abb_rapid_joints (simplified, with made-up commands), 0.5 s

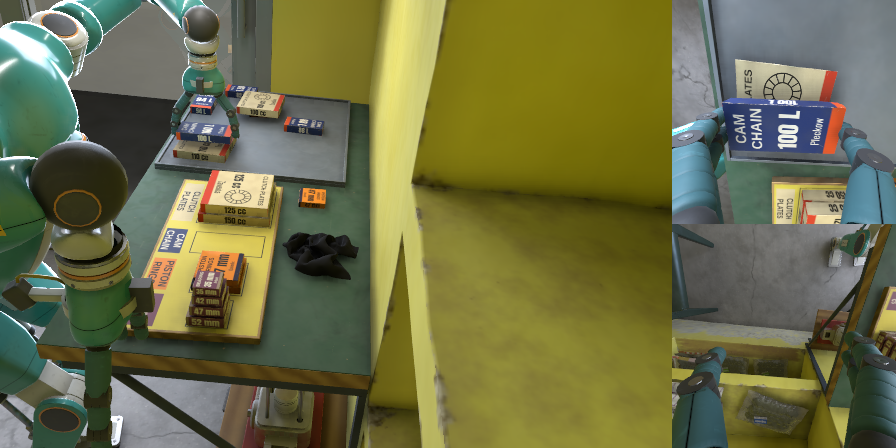R joints 131 127 -90 110 105 -102 -79, 340 -522 165, 0 -1 -100, 0 100 -1, 126, tips 0 -75 146, 12 74 147, -12 74 147. L joints 94 98 -59 137 -79 85 56, 364 277 62, 0 0 -100, 99 -14 0, 117, tips 0 67 147, 12 -67 148, -12 -67 148. Torso joints 376. Base. Camera 480 -931 654, 14 81 -57, 99 -11 9
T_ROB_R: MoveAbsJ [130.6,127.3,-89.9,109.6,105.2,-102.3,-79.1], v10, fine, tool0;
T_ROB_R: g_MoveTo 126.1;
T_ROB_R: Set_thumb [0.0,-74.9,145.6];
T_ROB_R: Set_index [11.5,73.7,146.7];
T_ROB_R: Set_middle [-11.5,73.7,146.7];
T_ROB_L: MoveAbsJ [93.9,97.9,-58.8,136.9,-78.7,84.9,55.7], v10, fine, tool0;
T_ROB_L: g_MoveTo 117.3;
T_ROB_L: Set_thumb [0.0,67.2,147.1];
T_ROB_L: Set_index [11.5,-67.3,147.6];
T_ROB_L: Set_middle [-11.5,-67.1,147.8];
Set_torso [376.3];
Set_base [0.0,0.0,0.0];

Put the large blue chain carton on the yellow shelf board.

T_ROB_R: MoveAbsJ [130.5,127.3,-90.1,109.6,105.2,-102.2,-79.2], v10, fine, tool0;
T_ROB_R: Set_index [11.5,73.6,146.8];
T_ROB_R: Set_middle [-11.5,73.6,146.8];
T_ROB_L: MoveAbsJ [106.2,75.8,-59.5,131.5,-76.5,94.4,73.9], v300, fine, tool0;
T_ROB_L: g_MoveTo 102.5;
T_ROB_L: Set_thumb [0.0,50.2,150.3];
T_ROB_L: Set_index [11.5,-53.9,150.4];
T_ROB_L: Set_middle [-11.5,-53.8,150.6];
Set_torso [377.1];
Set_base [0.1,0.1,0.0];
